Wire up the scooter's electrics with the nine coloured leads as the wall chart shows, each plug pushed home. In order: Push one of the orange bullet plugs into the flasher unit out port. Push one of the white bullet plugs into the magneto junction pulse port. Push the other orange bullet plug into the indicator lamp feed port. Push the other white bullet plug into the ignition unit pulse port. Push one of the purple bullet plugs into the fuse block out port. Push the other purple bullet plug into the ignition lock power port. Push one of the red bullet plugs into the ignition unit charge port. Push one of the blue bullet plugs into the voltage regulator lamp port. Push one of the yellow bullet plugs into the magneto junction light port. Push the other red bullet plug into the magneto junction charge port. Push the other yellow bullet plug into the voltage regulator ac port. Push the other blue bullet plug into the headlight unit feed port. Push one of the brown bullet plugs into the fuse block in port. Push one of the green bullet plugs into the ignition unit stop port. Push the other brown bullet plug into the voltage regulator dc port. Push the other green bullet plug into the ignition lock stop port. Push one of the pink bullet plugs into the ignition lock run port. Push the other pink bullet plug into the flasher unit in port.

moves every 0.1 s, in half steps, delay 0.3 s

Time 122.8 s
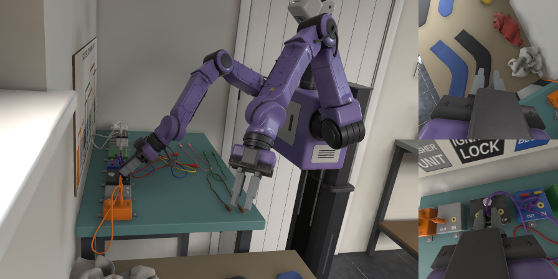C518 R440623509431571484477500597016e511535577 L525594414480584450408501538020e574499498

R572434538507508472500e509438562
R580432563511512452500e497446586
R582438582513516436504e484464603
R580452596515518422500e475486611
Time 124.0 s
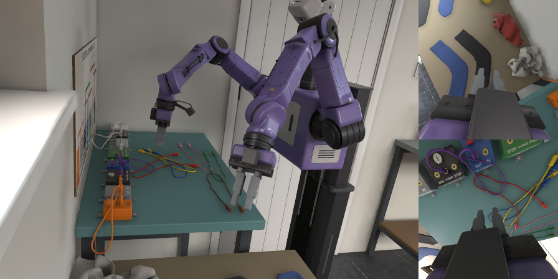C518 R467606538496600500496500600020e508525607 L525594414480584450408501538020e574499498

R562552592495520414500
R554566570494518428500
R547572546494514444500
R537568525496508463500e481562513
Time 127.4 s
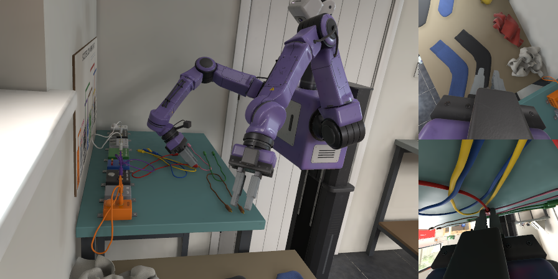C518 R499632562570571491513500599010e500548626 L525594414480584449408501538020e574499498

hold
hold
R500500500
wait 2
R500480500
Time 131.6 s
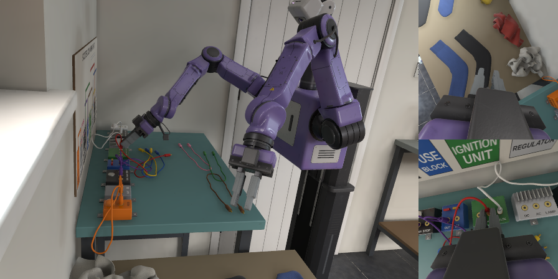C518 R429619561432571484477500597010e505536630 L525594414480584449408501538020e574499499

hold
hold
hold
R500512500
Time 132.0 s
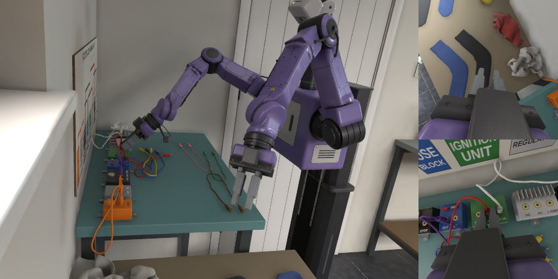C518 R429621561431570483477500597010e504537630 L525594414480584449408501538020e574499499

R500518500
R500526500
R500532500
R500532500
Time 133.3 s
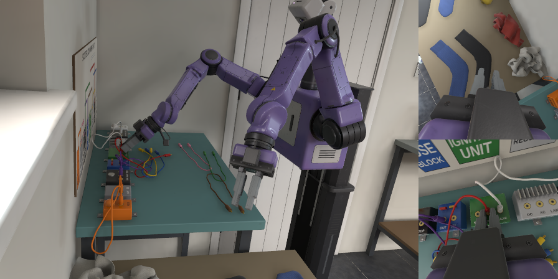C518 R429623561429569483477500597010e503539630 L526594414480584449408500538020e574499498

R500500500501500498510
R500500500500500500506
R500500500
hold
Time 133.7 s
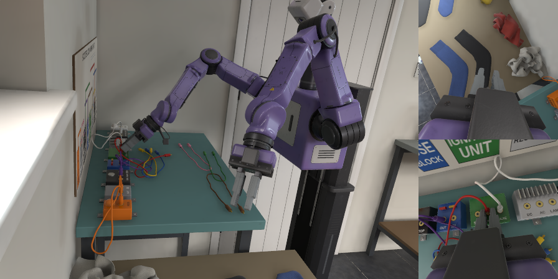C518 R429623561431571484477500597010e504538629 L525594414480584449408501538020e574499499

R503498500
R516484503
R531468507501498498500
R546454514504486488500e530466542
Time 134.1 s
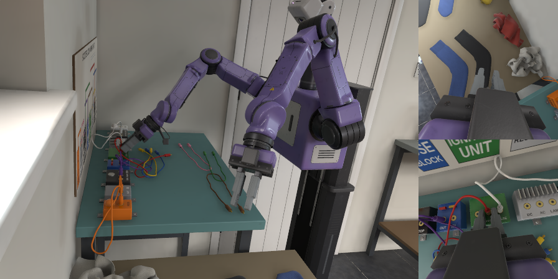C518 R429623561431571484477500597016e504538629 L525594414480584449408501538020e574499499

R555446519509472476500e540460553
R555448519513456464500e540468556
R551452516518444455505e531486551
R547458515521436452500e517506539
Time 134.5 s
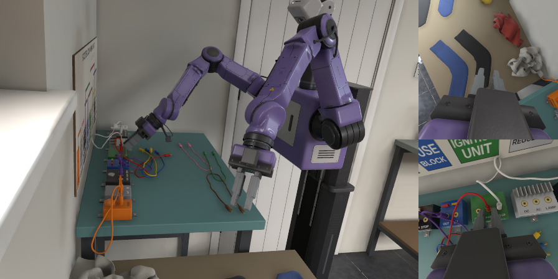C518 R432620561432572483476500597016e506536632 L525594414480584450408501538020e574499499

R546462514525432451500e504518527
R550466515529430451500e493518505
R551470516534430455500e485510483
R553474517538430459500e482502468
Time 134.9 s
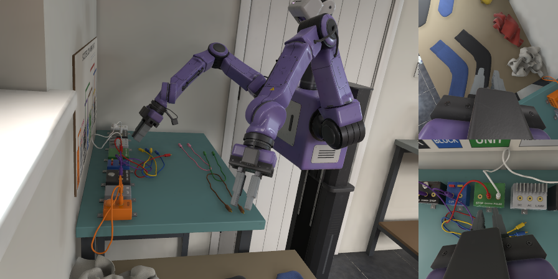C518 R440612565453585476453499588021e511532640 L525594414480584450408501538020e574499498

R553480517542430464500
R552486519545430467500
R550492520548432472500
R549498519550432476500
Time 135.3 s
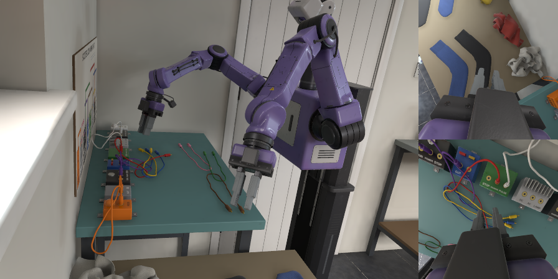C518 R447607568483597480424500565021e510534640 L525594414480584449408501538020e574499499

R546504519554432482500
R545512518554432487500e488488436
R541518516556432491500e489492437
R537526515555432499500
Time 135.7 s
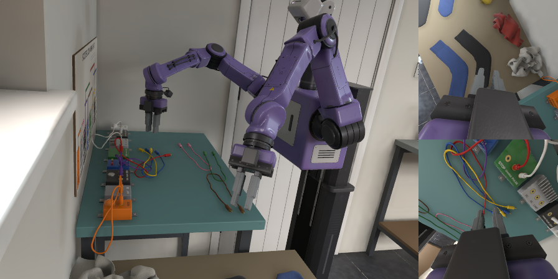C518 R455606571502600502406501534021e507532632 L525594414480584449408501538020e574499499

R531532512554432503500
R523538513555432509500
R516542513554432513500
R507548513550434518500e491510451
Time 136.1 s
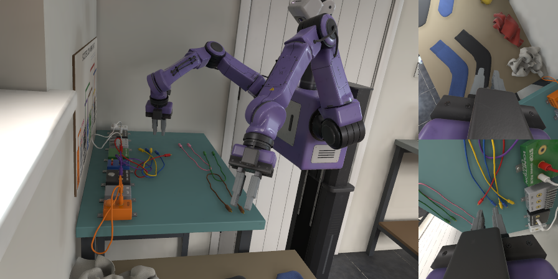C518 R462608573502595531400502499021e506530622 L525594414480584449408501538020e574499499

R501552511545440518500e490518458
R497554513531454515500e487524471
R496548512520472511500e488524483
R495532509509486505500
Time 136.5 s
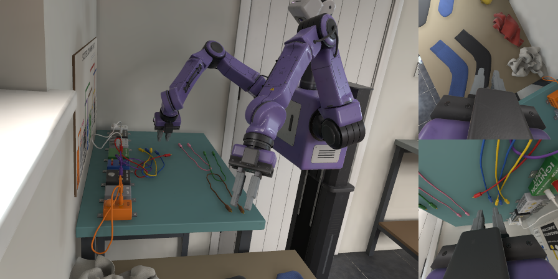C518 R465614575481582554407502464021e505530613 L525594414480584449408501538020e574499499

R498518506
hold
hold
hold
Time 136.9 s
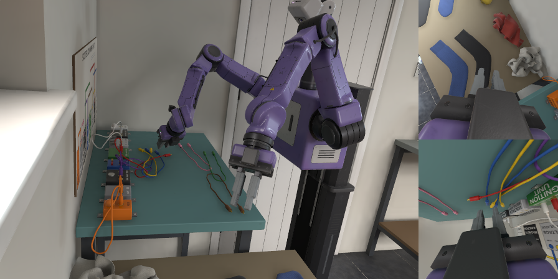C518 R464622577464572560416503446021e503534610 L525594414480584449408501538020e574499499

R493506515497504503500
R483512530498508506500
R475522547498512506500
R470530556501514506500
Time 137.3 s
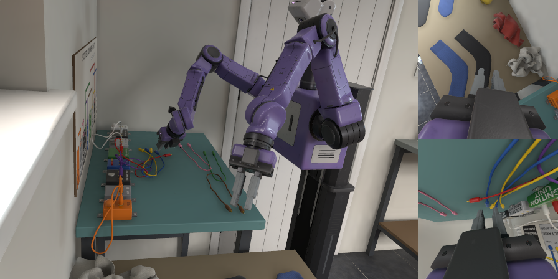C518 R464623577464571560416503445021e503534610 L525594414480584449408501538020e574499499

R474538551500512503500
R481540539500510503500e489528514
R488536524
R494528513
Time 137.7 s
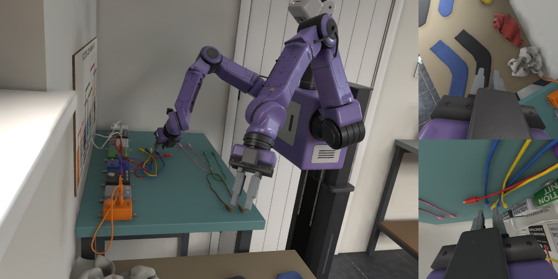C518 R460626584465571561413500451021e502535613 L525594414480584449408501538020e574499498

R498518506
hold
R500504500
hold
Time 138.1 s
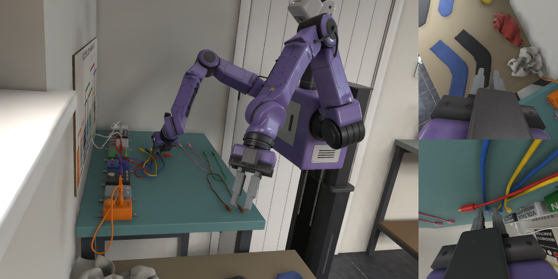C518 R458632588467571563411499454021e501539614 L525594414480584449408501538020e574499498

hold
hold
R500500500500500500479
hold
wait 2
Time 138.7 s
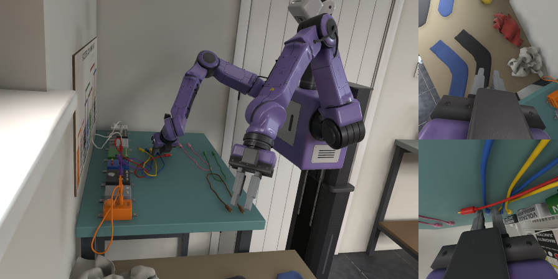C518 R458633588467571563411499454021e500540614 L525594414480584450408501538020e574499498

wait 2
R500476500500502497500
R500454500495506496500
R499432502482522490500
R497424503467540486500e520468552
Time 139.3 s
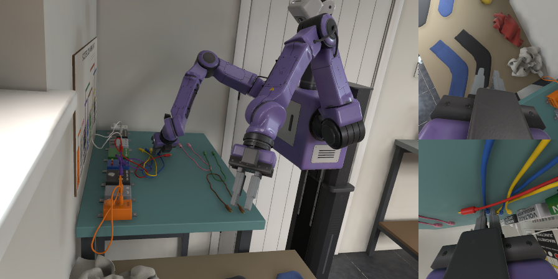C518 R458633588467571563411499454010e500540614 L525594414480584449408501538020e574499498

R492424507456556485500e521478566
R485428509447564486500
R478436511445566489500
R471442510443566495500
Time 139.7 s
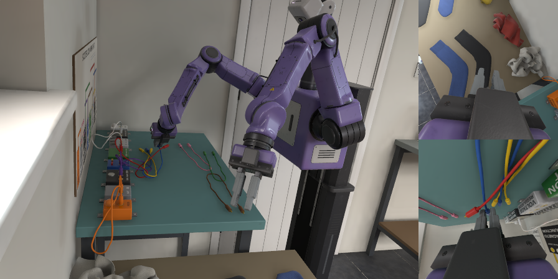C518 R458623588477578559406499465010e502535618 L525594414480584450408501538020e574499498

R463448511442566499500
R456454513442566505500
R450460514443568510500e522518575
R446466516443568516500
